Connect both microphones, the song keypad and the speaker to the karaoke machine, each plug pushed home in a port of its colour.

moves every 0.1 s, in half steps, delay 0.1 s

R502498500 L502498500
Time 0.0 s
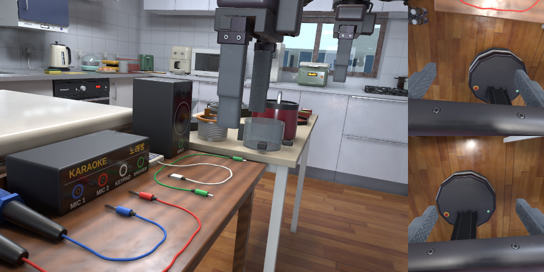C514 R568508409500600500538500593110e657471401 L513518337500600500538500593110e594470319

B503501500
B511502500
B521504500
B531506500
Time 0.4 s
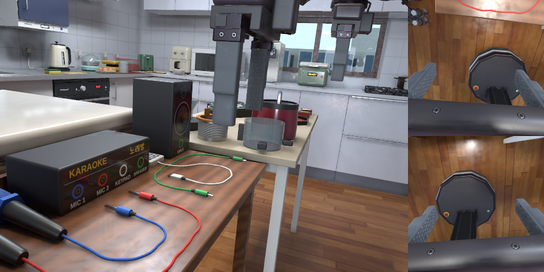C514 R566508409500600500538500593110e654472401 L511517338499600500538500593110e592470320

B539508500
R494502500 B545510501
B547510501
B547510500
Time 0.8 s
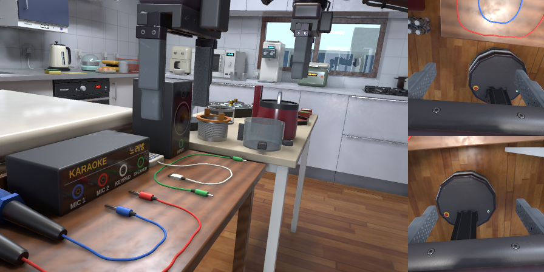C514 R547508413500600500537500593110e638472404 L492518341500600500537500593110e575470322

B544509500
B539508500
B532506500
B523504500
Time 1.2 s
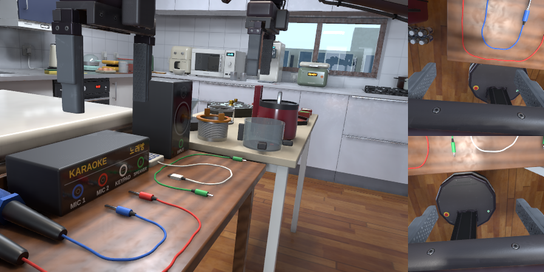C514 R528508416500600500538500593110e619471408 L474518344500600500538500593110e556470326

B512502500
hold
hold
hold
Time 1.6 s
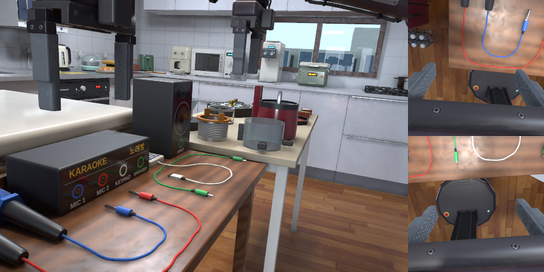C514 R524508417500600500538500593110e613471409 L469518345500600500538500593110e550470328

hold
hold
hold
hold
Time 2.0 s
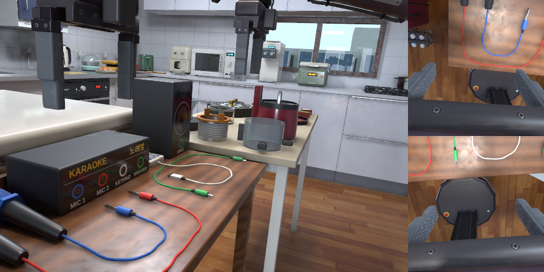C514 R524508417500600500537500593110e612472409 L469518345500600500537500593110e550470327

hold
hold
hold
R502502500 L502502500
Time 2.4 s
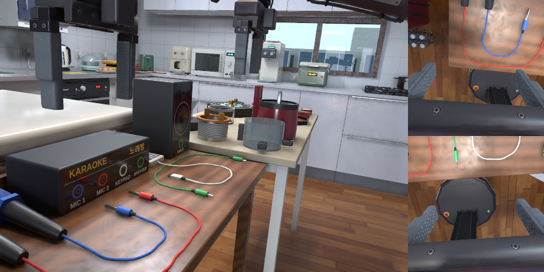C514 R524508417500600500538500593110e612471409 L470518345500600500538500593110e550470327

R500514500e496516500 L500514500e494514498
R500530500e496534500 L500530500e496532500
R502544500e496544500 L502542498e496542498
R502550500e498542502 L502550498e495544490
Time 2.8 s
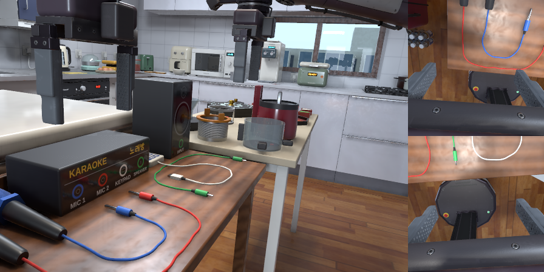C514 R524513417500600500537500593110e612475409 L469523345500600500538500593110e550474327

R502546500e498540502 L502546500e495542492
R502540498e498540500 L502538500e496540498
R502538498e496540500 L502538500e498540500
R502536500e496542500 L502536500e498540502
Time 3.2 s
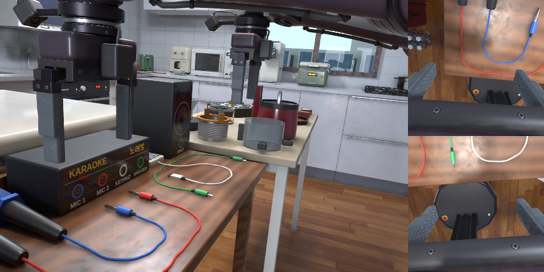C514 R524524417500600500538500593110e613484410 L469533345500600500538500593110e549483326

R502528500e494542498 L502526500e499538512
Re494526498 L502510500e497522512
R502500500
hold
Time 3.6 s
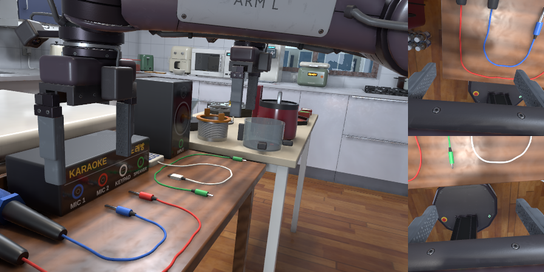C514 R524528417500600500538500593110e612492409 L469537345500600500538500593110e550490328

hold
hold
L501510514502500506460
L502520534505500514460
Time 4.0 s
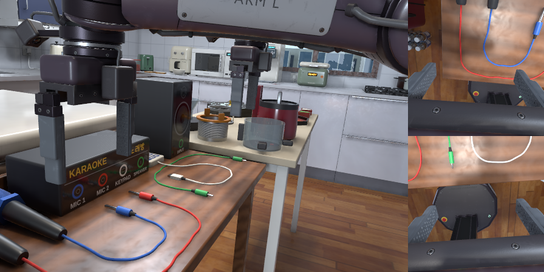C514 R524528417500600500538500593110e612491409 L469538346499600500537500593110e550490328

L502530554508500523460
L505538571512502527500
L510548579514504529460e472488364
L512550585516502531460e468480389
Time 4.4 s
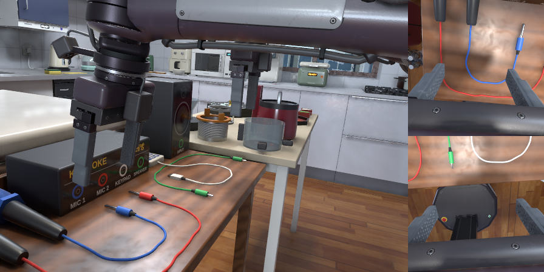C514 R524528417500600500538500593110e612491409 L470545359482598506538501592079e548492308

L510548587518502533464e459476427
L508546583516502533500e449478460
L505536567512502529500
L503524546509502521500
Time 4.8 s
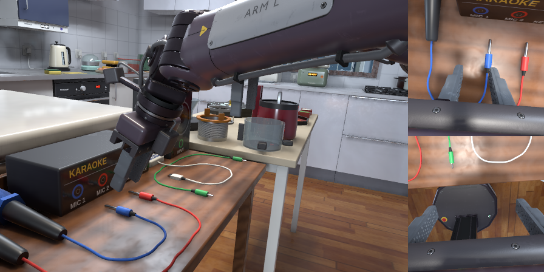C514 R524528417500600500538500593110e612492409 L472556377461590517539500592036e539487291

L502510526505502512500
hold
hold
hold
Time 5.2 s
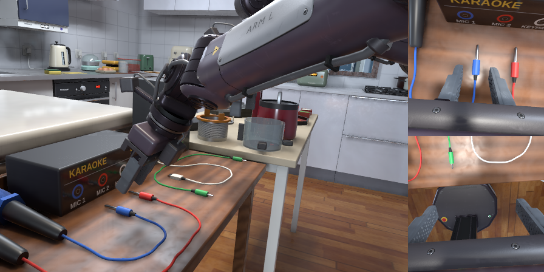C514 R524528417500600500537500593110e612492409 L472559381454587520540500592036e534486292

hold
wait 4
L498514502500500500490
L494532506
L493548508
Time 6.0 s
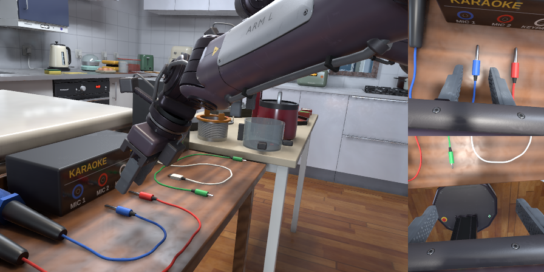C514 R524528417500600500538500593110e612492409 L472560381454587520540500592036e534486292

L496554506
L498544502
L500524500
L502510500
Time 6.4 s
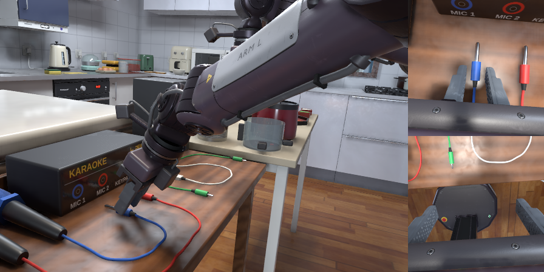C514 R524528417500600500538500593110e612492409 L470570383454587519540500592026e534487298

hold
hold
L502498500500498500474
hold
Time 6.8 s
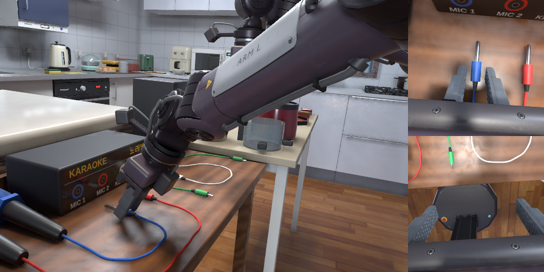C514 R524528417500600500537500593110e612492409 L470572383454587520540500592026e534487299

hold
hold
hold
hold
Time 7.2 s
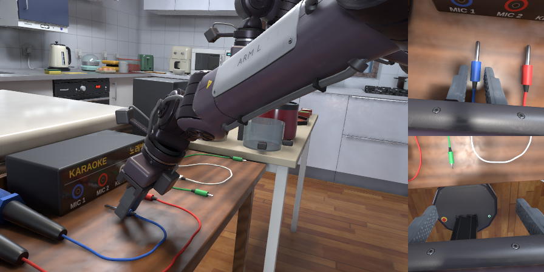C514 R524528417500600500538500593110e612492409 L470572383454587519539500592015e534487299

hold
hold
L500482498
L496466498
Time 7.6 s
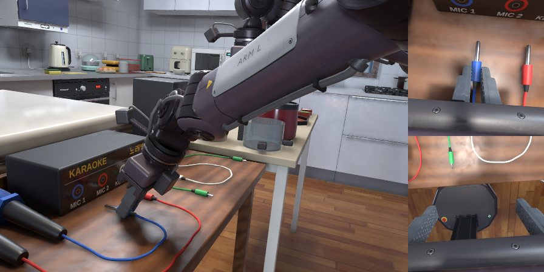C514 R524528417500600500538500593110e612492409 L470572383454587519539500592013e534487299

L480464493
L463470489
L457482487
L463494487
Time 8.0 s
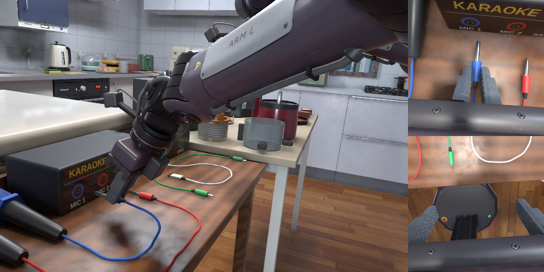C514 R524528417500600500538500593110e612492409 L464565381454587519539500592013e533487297

L480500493
hold
L502498500
hold
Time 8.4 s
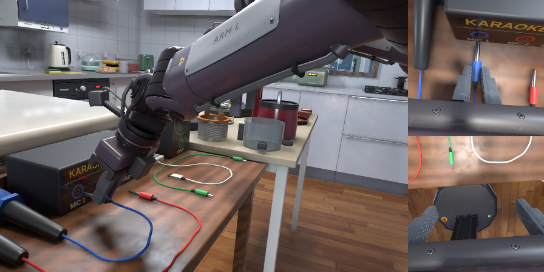C514 R524528417500600500538500593110e612492409 L460565380454587519539500592013e532486297

L500498500
L496498504
L489498507
L485498507
